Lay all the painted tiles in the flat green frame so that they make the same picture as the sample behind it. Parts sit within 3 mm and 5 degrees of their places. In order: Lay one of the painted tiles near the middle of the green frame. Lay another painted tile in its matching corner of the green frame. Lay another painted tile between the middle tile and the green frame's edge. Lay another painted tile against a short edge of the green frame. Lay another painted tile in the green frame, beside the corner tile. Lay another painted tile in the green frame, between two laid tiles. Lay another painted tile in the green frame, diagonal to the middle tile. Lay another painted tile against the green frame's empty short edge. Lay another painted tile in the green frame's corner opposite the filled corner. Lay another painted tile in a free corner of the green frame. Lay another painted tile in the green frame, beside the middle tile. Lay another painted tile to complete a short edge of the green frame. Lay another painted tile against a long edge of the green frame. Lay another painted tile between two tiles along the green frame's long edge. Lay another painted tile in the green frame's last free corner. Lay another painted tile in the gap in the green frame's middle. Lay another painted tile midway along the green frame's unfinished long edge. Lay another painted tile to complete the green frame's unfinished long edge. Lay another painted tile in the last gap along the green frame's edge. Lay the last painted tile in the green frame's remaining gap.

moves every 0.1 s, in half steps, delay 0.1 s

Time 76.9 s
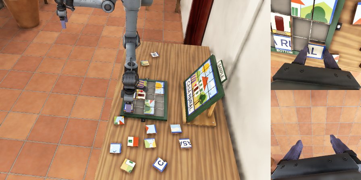C545 R365729669500600500508500400094e455683668 L500744465500600500491500400054e499690556

hold
L504502500500502500500
L504504500
L502508500
L502512500
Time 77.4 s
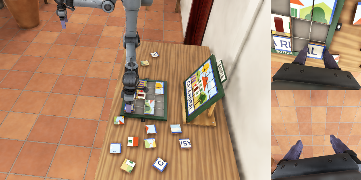C545 R365729669500600500508500400094e455683668 L500744465500600500490500401054e499690556

L502516502
L500516502
L500512500
L500506500500500500513
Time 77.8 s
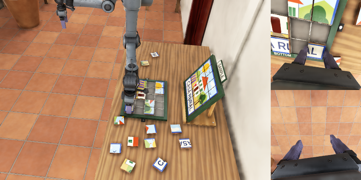C545 R365729669500600500508500400094e455683668 L500748465500600500490500400054e500690556

hold
L500502500
hold
hold
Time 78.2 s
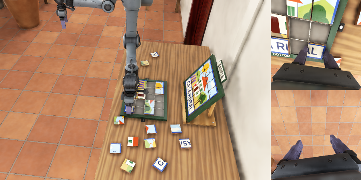C545 R365729669500600500508500400094e455683668 L500748465500600500490500400065e500690556

hold
L498498500
L500486500
L500472498500498500500
L497472486500490500500
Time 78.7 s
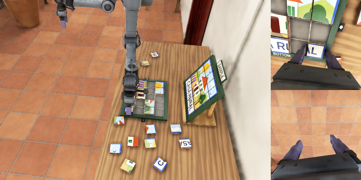C545 R365729669500600500508500400094e455683668 L500746465500600500490500400067e499690556

L491478469500476500500
L484484441500456500500
L478486416500438500500
L474490396500424500500
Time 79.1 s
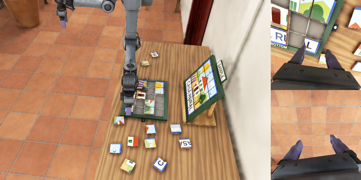C545 R365729669500600500508500400094e455683668 L498742456500600500516500401067e501690543

L471494386500416500500
L469496384500412500500
L469498382500410500500
L469500382498412500500
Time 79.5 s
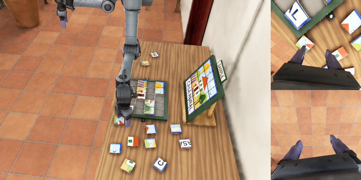C545 R365729669500600500508500400094e455683668 L491741430500600500573500432067e498685516

L469500386498416500500
L473500402498426500500e452432390
L481500423498442500500
L488502453500462500500
